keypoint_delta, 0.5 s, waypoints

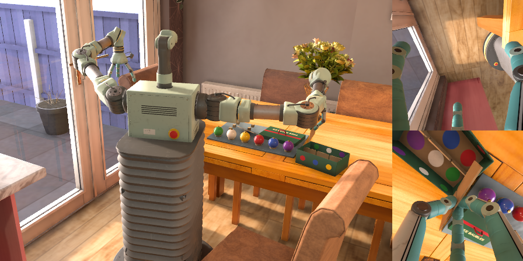R 557 678 1714, 0 100 0, -87 0 49, 0, tips 0 -10 147, 6 4 146, -6 4 146. L -416 576 2153, 0 100 0, 98 0 -19, 142, tips 0 82 147, 71 -41 147, -71 -41 147. Base. Camera 1619, 1 38 93, 100 -1 0

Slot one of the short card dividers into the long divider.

R562522407495499500507499502t501512493i490491493m512491492 L500500500500500500500500500 B500500500
